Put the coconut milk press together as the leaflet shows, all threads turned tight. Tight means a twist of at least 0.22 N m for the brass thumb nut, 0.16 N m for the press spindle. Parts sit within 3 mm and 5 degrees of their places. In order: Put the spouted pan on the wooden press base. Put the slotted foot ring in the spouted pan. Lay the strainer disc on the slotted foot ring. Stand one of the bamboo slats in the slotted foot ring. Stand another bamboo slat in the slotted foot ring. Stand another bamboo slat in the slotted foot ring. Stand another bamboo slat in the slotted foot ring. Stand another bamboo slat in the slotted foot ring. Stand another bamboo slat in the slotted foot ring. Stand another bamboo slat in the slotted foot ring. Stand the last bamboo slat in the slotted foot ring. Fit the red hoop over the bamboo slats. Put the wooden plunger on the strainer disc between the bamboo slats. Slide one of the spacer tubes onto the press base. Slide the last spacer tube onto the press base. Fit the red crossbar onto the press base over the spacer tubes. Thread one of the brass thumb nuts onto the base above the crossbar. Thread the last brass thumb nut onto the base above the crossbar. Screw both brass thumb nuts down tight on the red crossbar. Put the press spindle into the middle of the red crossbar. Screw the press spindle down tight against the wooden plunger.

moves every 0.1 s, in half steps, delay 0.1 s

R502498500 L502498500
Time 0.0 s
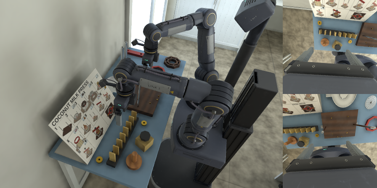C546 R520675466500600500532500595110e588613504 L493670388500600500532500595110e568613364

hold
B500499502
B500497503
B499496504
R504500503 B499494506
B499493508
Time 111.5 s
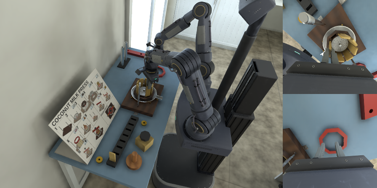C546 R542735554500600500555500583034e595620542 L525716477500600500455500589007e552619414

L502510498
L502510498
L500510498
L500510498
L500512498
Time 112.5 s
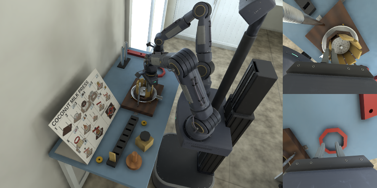C546 R542735554500600500555500583034e595620542 L525721477500600499456500590007e550620416

L500498498
hold
hold
hold
L502500498500500500515
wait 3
L500498498
hold
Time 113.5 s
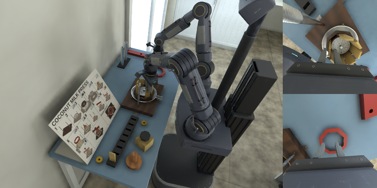C546 R542735554500600500555500583034e595620542 L525721477500600499456501590022e550620417

hold
hold
hold
R496508477 L503480496
R491518458 L503460492502500500500
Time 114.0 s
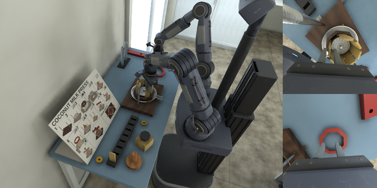C546 R542735554500600500555500583034e595620542 L525721477500600499456501590022e550620417

R488520451 L503456480502502500500
R489518458 L502464462500506500500
R494512473 L499470431500514500500
R500502490 L496478404500520500500
L487482384500524500500
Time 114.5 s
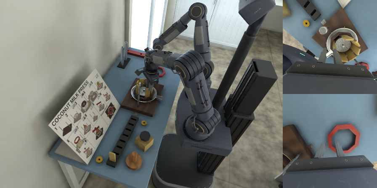C546 R539740545500600500555500583034e589621542 L525712469500600500461500592022e555616406

L479486379500524500500
L468496377500524500500
L459506378500526500500
L452514385498526500500
L446518386498526500500
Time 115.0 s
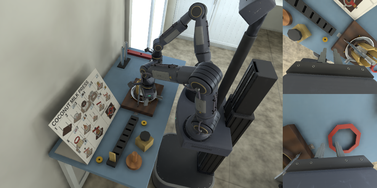C546 R539740544500600500555500583034e589621542 L516710434500600501485499599022e565614384

L442518387498526500500
L437518388500526502500
L435518390500526502500
L436518394498526502500
L436518394498526500500
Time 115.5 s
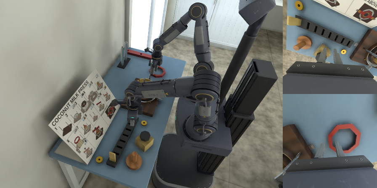C546 R539740544500600500555500583034e589621542 L499715404500600501509499600022e561617379

L437518392500526500500
L442516395500524502500
L450514400500524502503
L464512425500518502500
L476508449498512502500
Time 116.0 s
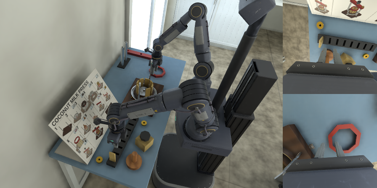C546 R539740544500600500555500583034e589621542 L484720378500600501529499596022e553623374

L488502474
L497500491500502500500
hold
L502498502
hold
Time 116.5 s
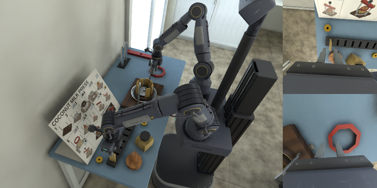C546 R539740544500600500555500583034e589621542 L480721371500600501535499594025e550625372

hold
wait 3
R502500502 L502498502
hold
hold
hold
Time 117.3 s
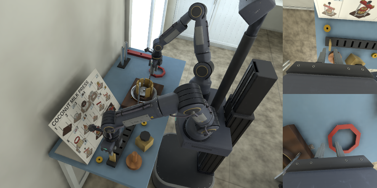C546 R539740544500600500555500583034e589621542 L480721372500600500535500594025e550625372

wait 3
L500516500
L500534502498502500500
L502542500
L502534500
L502520500
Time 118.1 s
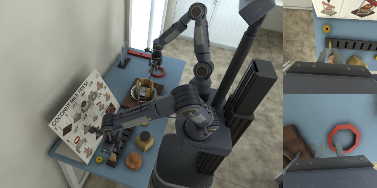C546 R539740544500600500555500583034e589621542 L480727372500600500536500593025e547627372

L502506500
hold
L502498500500500500475
hold
hold
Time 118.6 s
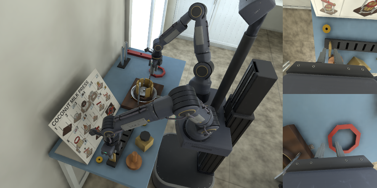C546 R539740544500600500555500583034e589621542 L480730372500600500536500593018e546628372

hold
hold
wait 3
L502476498
L502456502
L510452516
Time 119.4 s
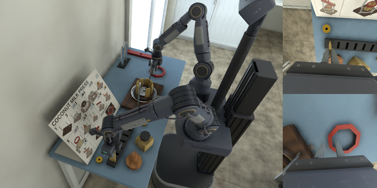C546 R539740544500600500555500583034e589621542 L480727372500600500536500593007e548627372

L519460534500498500500
L531466558
L545470581
L561470595
L571470599
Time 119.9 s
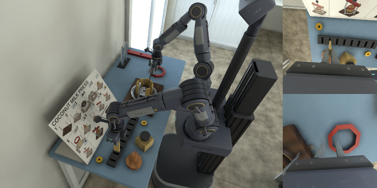C546 R539740544500600500555500583034e589621542 L488717386500600499535501594007e557619377

L577470596502498500500
L580470594
L578470592
L577470596500498498500
L571472597
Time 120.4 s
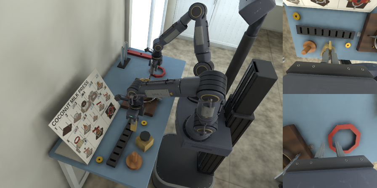C546 R539740544500600500555500583034e589621542 L507710410499600500534501594007e569615378

L568472604
L557472609
L544470613
L525470618502498500500
L508472621e441508553
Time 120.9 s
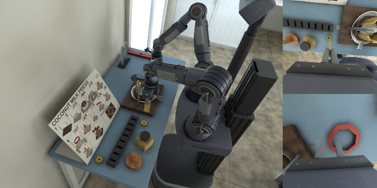C546 R539740545500600500555500583034e589621542 L523702438500600499533501594007e569613383

L491472618
L475474613502498498500
L468480596
L469488574
L476500549
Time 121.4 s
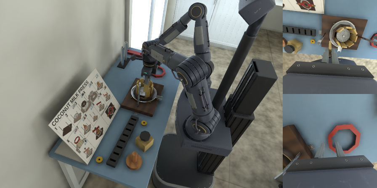C546 R539740545500600500555500583034e589621542 L520696469500600500531500595007e553617401

L485518528
L494546509
L498568502
L500566498
L500552498
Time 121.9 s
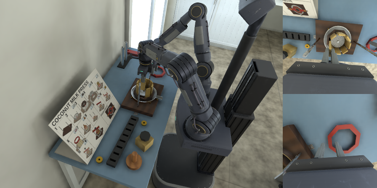C546 R539740545500600500555500583034e589621542 L516704477500600500531500595007e547621409

L502528498
hold
hold
hold
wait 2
L501498496
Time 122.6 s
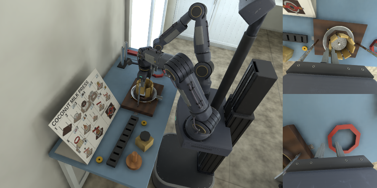C546 R539740545500600500555500583034e589621542 L516711477500600500531500595007e545622411

hold
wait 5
L502500498
L503506496500500502500
L503510496
L502510498
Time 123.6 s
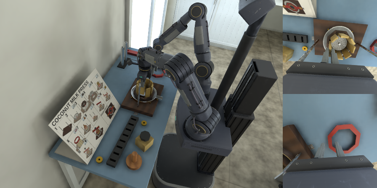C546 R539740545500600500555500583034e589621542 L516712477500600500531500595007e545622411

L502510498500502500500
L502510498
L502510498
L502510498
L500510498
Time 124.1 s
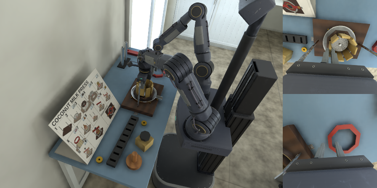C546 R539740545500600500555500583034e589621542 L516715477499600500532500595007e544623411

L500510498
L502510498
L502510498
L502510498
L502510498
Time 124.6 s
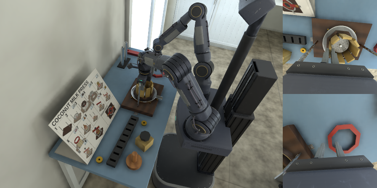C546 R539740545500600500555500583034e589621542 L516718477499600500532500595007e543623412

L502510498
L502510498
L502510498
L500506498
L500502498
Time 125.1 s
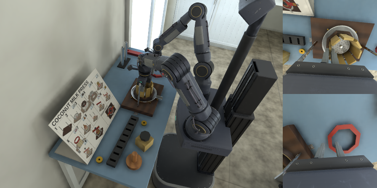C546 R539740545500600500555500583034e589621542 L516721477499600500532500595007e542624413

hold
L502502498500502502500
hold
hold
L500502498
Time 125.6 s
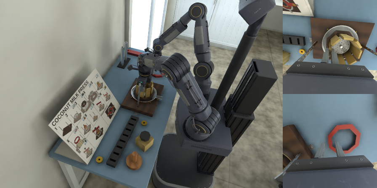C546 R539740545500600500555500583034e589621542 L516721477499600500533500594007e543624414

hold
hold
R500510498
R500522500
R502528500
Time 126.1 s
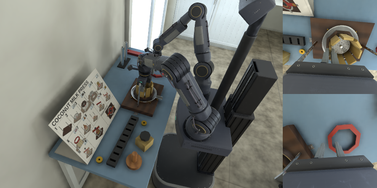C546 R539741545500600500555500583034e588622542 L516721477499600500533500594007e543624414

R502524500
R502514498
hold
hold
R502498498500500500466 L500502498500500500515
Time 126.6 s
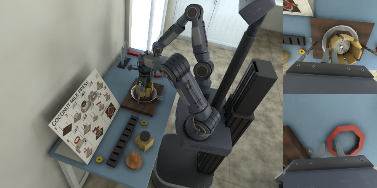C546 R539746545500600500555500583034e585624544 L516721477499600500533500594007e543624414

hold
hold
hold
hold
hold
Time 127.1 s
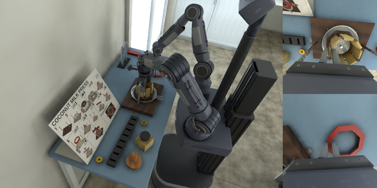C546 R539746545500600500555500583013e585624544 L516722477500600500533501594022e542624414

hold
hold
hold
hold
R501498496
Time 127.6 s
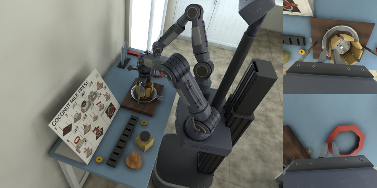C546 R539746545500600500555500583013e585624544 L516722477499600500533501594022e542624414

hold
hold
hold
R498478498 L502476498
R493456495500502500500 L502448498
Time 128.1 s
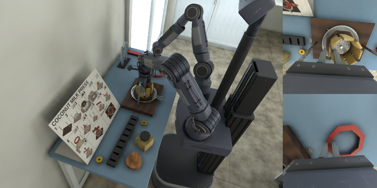C546 R539746545500600500555500583013e585624544 L516721477500600500533501594022e542624414

R476440488500506500500 L503414496
R455434480500510500500 L501392494
R434424471500512500500 L500386488
R423416463500514500500 L501392480500500498500
R416422458500516500500 L500418462
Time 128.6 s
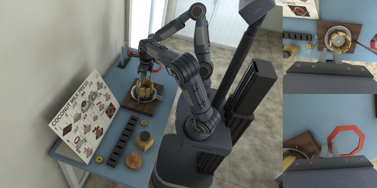C546 R527728540500600500562500578013e588620540 L516696475499600500533500594022e549619408

R411432451500518500500 L498448439
R405446438500520500500 L493474408500498500500
R408460422502520500500 L493492383500498500503
R424468406502520500500 L493510373
R449470394500522502500 L493524373500500500506
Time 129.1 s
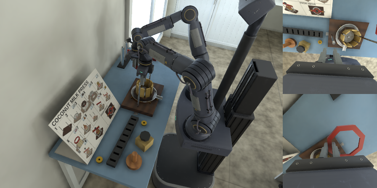C546 R500712520501600500576499565013e571623531 L514687449500600501532500595022e562614389

R480474387500522502500 L494536379
R509478386500520500500e488492462 L495546382500500500510
R533482388500520500500e504486466 L493554381
R547484398500520500500 L493554383498498500505
R545488422500516500500 L493552385
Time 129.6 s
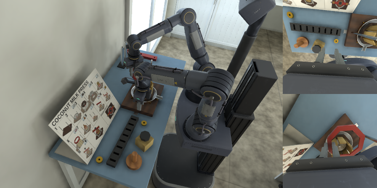C546 R501707493500600500587500550013e569622522 L511699419500600501532499595037e572614379

R537496447500512500500 L493554385498500502504
R523510471 L493554385
R510522487 L493554383500500500504
R504518499 L494550390
L494546400
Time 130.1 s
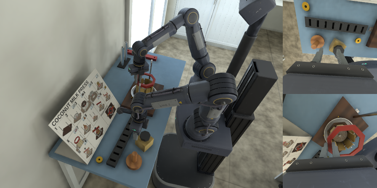C546 R508710482500600500590500543013e570619518 L509714388500600501532499595045e575614375

R502498502 L497536420
L497524447
L499512471
hold
hold
